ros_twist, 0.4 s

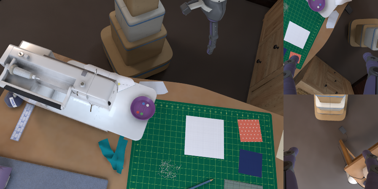R 284 15 366, 0 0 -100, 0 100 0, 126, tips 0 -74 146, 0 74 147. L 134 617 438, 0 0 -100, 0 -100 0, 126, tips 0 75 146, 0 -74 147. Camera 483 890 1001, -19 -26 -95, -90 43 6

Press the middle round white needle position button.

right_twist: {linear: {x: -0.001, y: 0.001, z: 0.000}, angular: {x: 0.00, y: 0.00, z: 0.00}}
right_gripper: {position: 0.126}
right_thumb: {thumb_x: 0.000, thumb_y: 0.000, thumb_z: 0.000}
right_index: {index_x: 0.000, index_y: 0.000, index_z: 0.000}
left_twist: {linear: {x: 0.021, y: -0.014, z: -0.015}, angular: {x: 0.01, y: -0.04, z: 0.02}}
left_gripper: {position: 0.117}
left_thumb: {thumb_x: 0.000, thumb_y: -0.030, thumb_z: 0.000}
left_index: {index_x: 0.000, index_y: 0.030, index_z: 0.000}
